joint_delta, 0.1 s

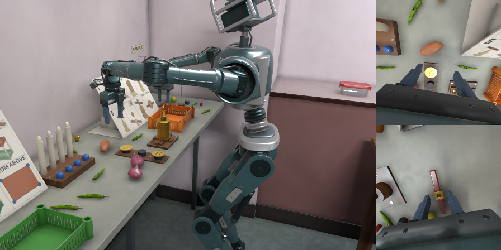R joints 78 66 -93 78 89 -76 -67, 479 -460 27, 0 1 -100, 98 -18 0, 40. L joints 102 34 -107 80 102 -81 -155, 542 195 142, 1 -1 -100, -32 -95 1, 76. Torso joints 383. Base. Camera 31 1485 642, 14 -92 -36, -99 -16 3

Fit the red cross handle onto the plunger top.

R487495499491499515493500 B500500500
